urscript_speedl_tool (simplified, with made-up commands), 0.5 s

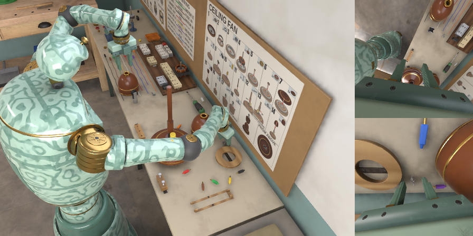R 218 1080 967, 24 95 19, -63 0 78, 42. L -234 761 1122, -2 100 1, 82 1 57, 42. Base. Camera 1103, 0 70 72, 100 1 0

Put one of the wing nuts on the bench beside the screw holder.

right: speedl(in_tool([0.004, 0.002, 0.015, 0.00, 0.00, 0.00]), a=5)
right: rq_move(157)
left: speedl(in_tool([0.000, 0.000, 0.000, 0.00, 0.00, 0.00]), a=5)
left: rq_move(157)
set_base([0.000, 0.000, 0.000])
